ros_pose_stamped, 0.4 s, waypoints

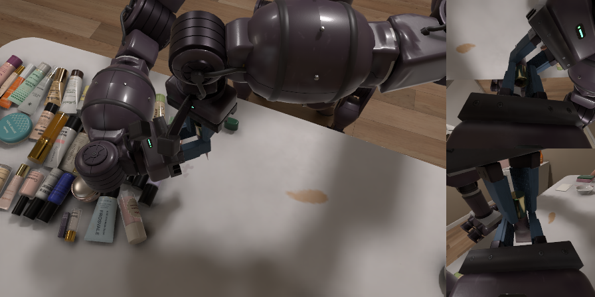R 732 -135 908, -65 76 0, 76 65 1, 29. L 727 -130 943, -1 -1 -100, -25 -97 1, 21. Camera 1011 0 1423, -46 -15 -88, -34 94 2
right_pose: {position: {x: 0.7320, y: -0.1351, z: 0.9076}, orientation: {x: -0.295, y: -0.644, z: -0.298, w: 0.640}}
right_gripper: {position: 0.0295}
left_pose: {position: {x: 0.7275, y: -0.1298, z: 0.9427}, orientation: {x: 0.992, y: -0.125, z: -0.003, w: 0.003}}
left_gripper: {position: 0.0210}

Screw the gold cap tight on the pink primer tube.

right_pose: {position: {x: 0.7322, y: -0.1354, z: 0.9064}, orientation: {x: -0.287, y: -0.649, z: -0.287, w: 0.644}}
right_gripper: {position: 0.0209}
left_pose: {position: {x: 0.7272, y: -0.1288, z: 0.9418}, orientation: {x: 0.912, y: -0.409, z: -0.001, w: -0.002}}
left_gripper: {position: 0.0113}
